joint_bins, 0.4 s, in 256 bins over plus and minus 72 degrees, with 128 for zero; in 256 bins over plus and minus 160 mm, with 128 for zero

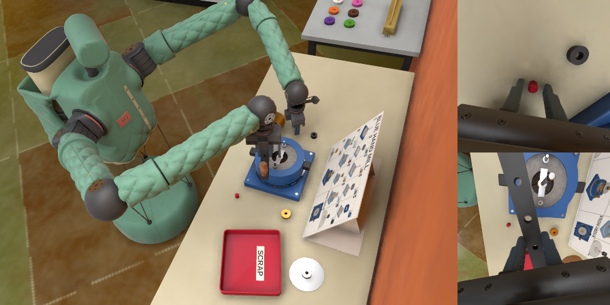R joints 119 31 -102 90 113 -93 128, 812 -93 244, 1 0 -100, 95 32 1, 28. L joints 112 41 -117 98 105 -76 82, 821 220 14, 0 -1 -100, 51 -86 1, 34. Torso joints 444. Base. Camera 1124 -789 1288, -33 50 -80, 91 40 -12

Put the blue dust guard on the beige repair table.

125 134 130 133 124 128 99 40 131 128 129 128 130 125 127 79 128 128 128 128
